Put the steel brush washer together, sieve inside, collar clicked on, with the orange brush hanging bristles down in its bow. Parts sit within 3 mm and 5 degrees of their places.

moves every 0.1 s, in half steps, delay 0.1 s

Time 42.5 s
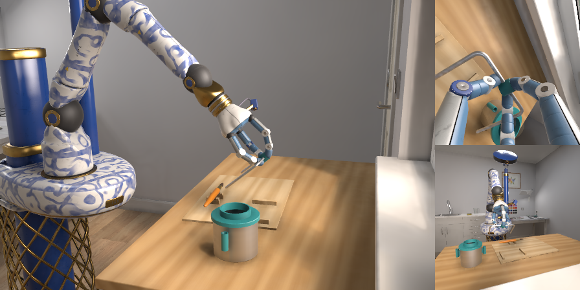C515 R525574511570565470500458409017t500481647i508505645m482510647e420483553

R470458452480500444500t500499498m504498499e467500449
R470466452481500442500m505498499
R469476448479500441500t500503497m507500498
R467484444479500441500t500506498m509502498
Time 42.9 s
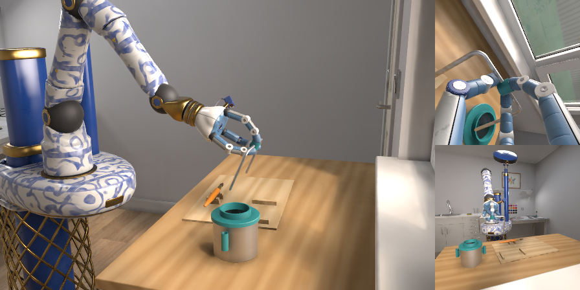C515 R518564501588526461479448417017t500478646i508503644m481507647e416485542

R459498432486500456500t500508498m511505496
R452514420492500474500
R456526428495500487500
R470532451
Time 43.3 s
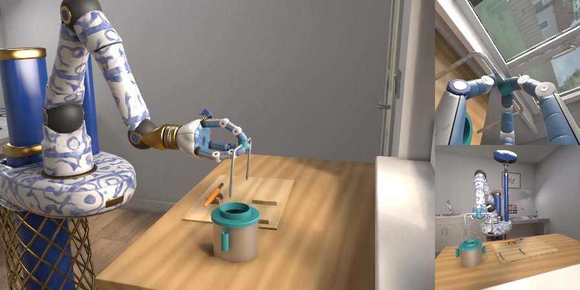C515 R508564485591497460464448422016t500480646i508505645m483510647e418494526

R484524473
Rt500500501m500499500
Rt500501501
Rm501498500
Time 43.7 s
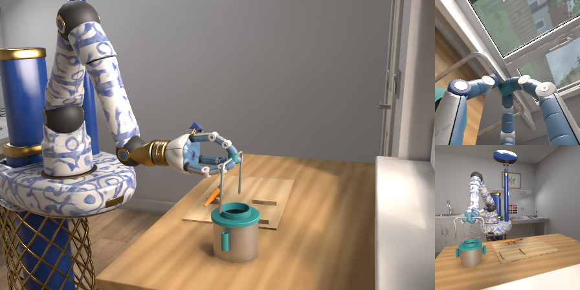C515 R505568480592496460464448423017t500479647i508505645m482509647e419496523

R500502500t500504499m505500499
R501512498500502500500t500506498m508502499
R504528497499506497500t500507496m511504498
R505536498
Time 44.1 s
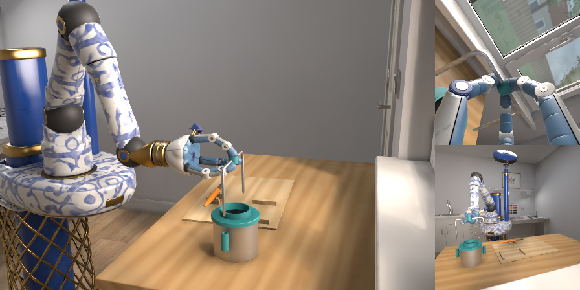C515 R505570480591495459463448423017t500480648i507504645m481508647e421499521

R504536500
R500524500500502500500
Rt500501500m501500498
R500500500m502499497
